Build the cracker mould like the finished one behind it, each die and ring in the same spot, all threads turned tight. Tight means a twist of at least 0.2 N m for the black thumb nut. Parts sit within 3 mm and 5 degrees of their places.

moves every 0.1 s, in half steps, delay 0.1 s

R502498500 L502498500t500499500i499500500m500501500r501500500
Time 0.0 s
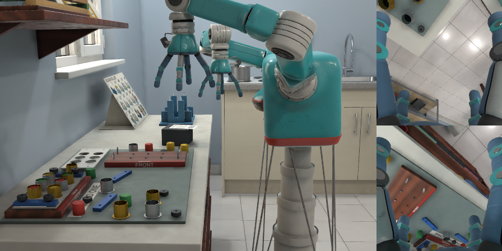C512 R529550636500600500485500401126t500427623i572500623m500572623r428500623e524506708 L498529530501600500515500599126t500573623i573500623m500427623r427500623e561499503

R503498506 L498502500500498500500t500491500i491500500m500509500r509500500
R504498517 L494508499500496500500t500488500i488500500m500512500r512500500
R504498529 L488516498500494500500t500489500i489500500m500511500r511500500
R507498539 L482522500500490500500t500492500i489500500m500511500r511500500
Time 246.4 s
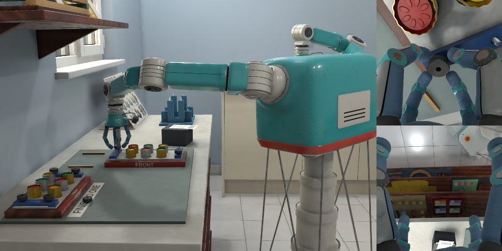C512 R618550708500600500424500435126t500427623i572500623m500572623r428500623e682514738 L430598644499600499529500404028t500521623i521500623m500480623r480500623e474527589

L500498498500564500500m500502500r501500500e500496500
L502498498500600500500t500495498i491500496m500510496r509500496
L502496498500616500500t500486493i478500488m500523487r522500487
L500498498500620500500t500479487i469500479m500532478r531500478
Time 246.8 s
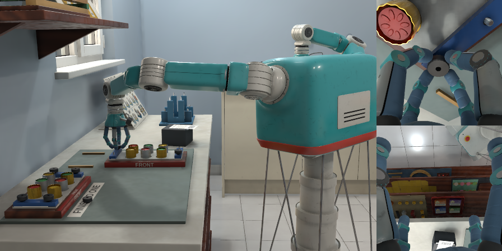C512 R618550708500600499424500435126t500427623i572500623m500572623r428500623e682514738 L430598644499600500475500403023t500518622i518500623m500482623r482500623e474527589

L500496498500620500500t500481488i472500481m500530479r530500479
L502496498500620502500t500482489i473500482m500529480r528500481
L502496498500620502500
L501494496500618502500t500481488i472500481m500530479r530500479
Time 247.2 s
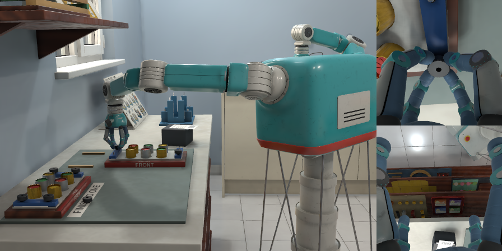C512 R618550708500600499424500435126t500427623i572500623m500572623r428500623e682514738 L430599644499600500405499468020t500516622i517500622m500483622r484500622e474529588

L501496496500620500500
L501496496500620500500
L501496496500618502500
L501496496500620502500
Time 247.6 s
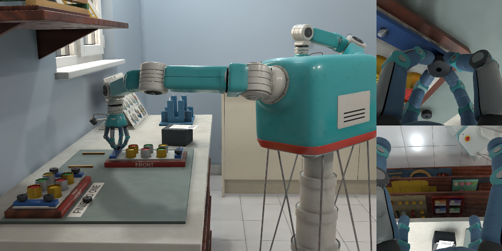C512 R618550708500600499424500435126t500427623i572500623m500572623r428500623e682514738 L430599644500600500415500553020t500516622i517500622m500483622r484500622e474530588

L501496496498620502500
L501496496498618502500
L501496496500618500500
L501496496500620500500i471500480r530500478e500496500
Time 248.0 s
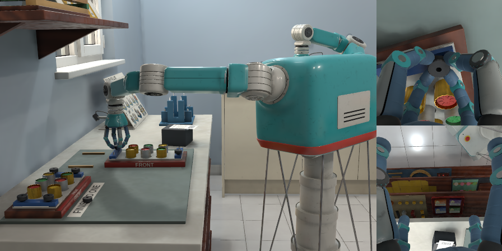C512 R618550708500600499424500435126t500427623i572500623m500572623r428500623e682514738 L431599644500600500487500599020t500516622i517500622m500483622r484500622e474531588

L499496496500620502500
L499496496500620502500
L499496496500620500500t500480487m499531478r531500478
L498496498500620500500
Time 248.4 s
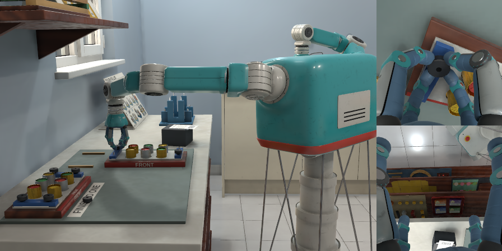C512 R618550708500600499424500435126t500427623i572500623m500572623r428500623e682514738 L431599644499600500560501580020t500516622i517500622m500483622r484500622e474531587

L498496498500618502500
L498496498500620502500
L498496498500620500500i470500479m499531478
L498496498500620500500
